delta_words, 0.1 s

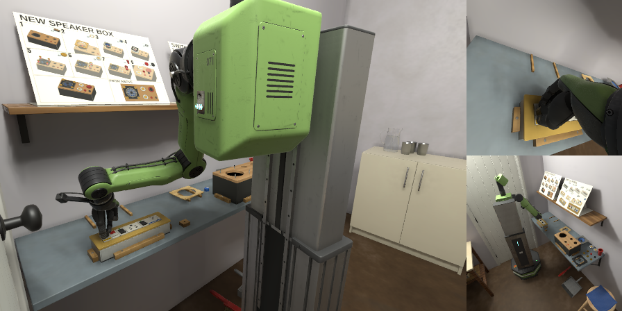R -397 436 676, 1 100 -5, -27 5 96, 16, tips 15 30 124, 23 62 125, 6 61 124, -10 43 56. Base. Camera 1271, 1 25 97, 100 -3 0

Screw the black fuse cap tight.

R down 1 tipaway 0 open 6t500497499i500504500m500504500r500499501 B500500500
